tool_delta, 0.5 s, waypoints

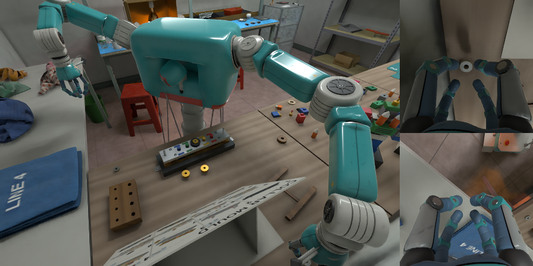R -529 393 690, 0 100 0, 41 0 -91, 20, tips 0 -17 123, 17 0 123, 0 17 123, -17 0 123. L 252 540 121, 2 100 -3, -95 3 32, 34, tips 0 24 123, 24 0 123, 0 -24 123, -24 0 123. Base. Camera 576, -2 68 73, 100 3 0

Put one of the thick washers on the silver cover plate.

R500500500500500500501i500500500m500500500r500500500 L500500525500500500501t500501500i499500499m500500500r500500500 B500500500
